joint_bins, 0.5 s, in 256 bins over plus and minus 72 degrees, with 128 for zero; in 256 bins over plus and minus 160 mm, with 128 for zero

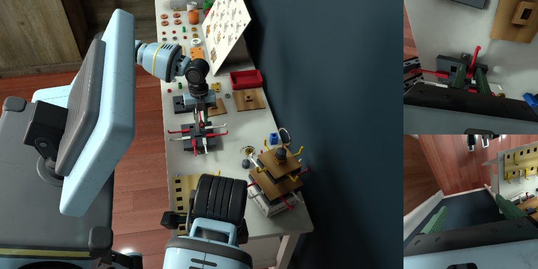R joints 153 44 -95 112 -56 99 -110, 388 -189 1182, 0 0 -100, 0 100 0, 110. L joints 117 82 -103 107 97 -76 -66, 421 438 902, 0 -17 -98, 100 1 0, 23. Torso joints 427. Base. Camera 342 -451 1837, 6 66 -75, 99 -13 -3

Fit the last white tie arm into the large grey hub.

128 128 128 128 128 128 128 255 134 133 135 135 132 115 126 53 128 128 128 128
